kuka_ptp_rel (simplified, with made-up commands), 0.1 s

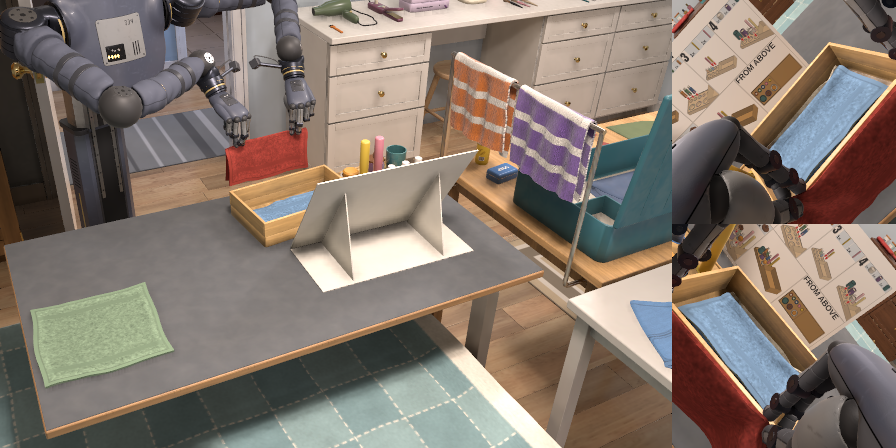R joints 72 -6 -95 105 33 -102 100, 395 149 176, 6 -2 -100, 99 11 6, 0, tips 16 33 124, 23 48 125, 6 44 124, -10 43 56, -22 42 51. L joints 50 89 -70 126 65 -35 17, 431 317 174, 6 -1 -100, -87 49 -6, 0, tips 14 -36 125, 25 -50 126, 8 -52 126, -10 -43 56, -22 -42 51. Torso joints 762. Base. Camera 1757 -912 1004, -58 62 -53, 71 70 3

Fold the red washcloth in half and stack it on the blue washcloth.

R: PTP_REL {A1 -1.32, A2 0.08, A3 0.31, A4 -0.46, A5 -1.34, A6 -0.02, A7 -0.88}
L: PTP_REL {A1 -0.33, A2 -0.34, A3 -0.33, A4 -0.39, A5 -0.72, A6 0.46, A7 0.28}
